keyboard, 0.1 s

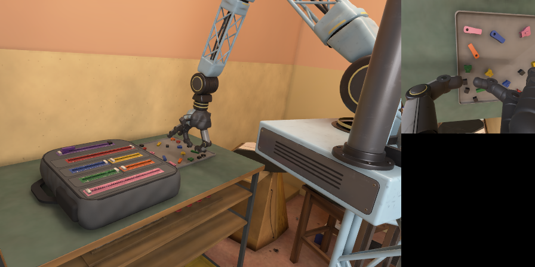R 7 404 1054, -7 99 8, -71 -10 70, 20, tips 0 -23 158, 30 125 157, 0 20 160, -30 125 157. Base. Camera 1184, 3 30 95, 100 -9 0

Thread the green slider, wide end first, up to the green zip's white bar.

> a2 f7 x4 thumb 0 4 0 middle 0 -4 0
